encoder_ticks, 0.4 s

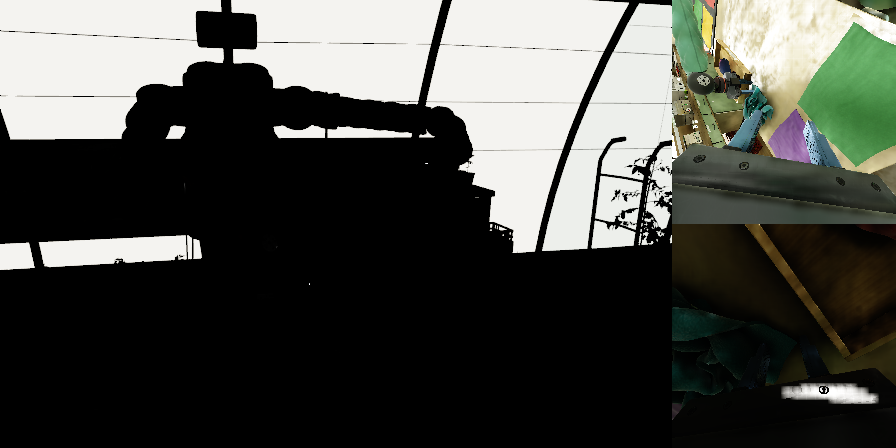R joints 65 8 -77 62 65 -82 -104, 912 102 821, 2 5 -100, -41 -91 -6, 41. L joints 53 83 -62 107 122 -55 29, 686 481 1037, 24 -66 -71, -24 67 -70, 58. Torso joints 754. Base. Camera 1862 -8 1282, -95 22 -23, 22 98 1
2791,2143,1171,2756,2786,1110,866,41,2648,2996,1346,3271,3431,1422,2373,58,754,0,0,2048

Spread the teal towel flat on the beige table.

2787,2140,1170,2747,2783,1116,862,41,2648,2996,1346,3270,3431,1422,2373,59,754,0,0,2048
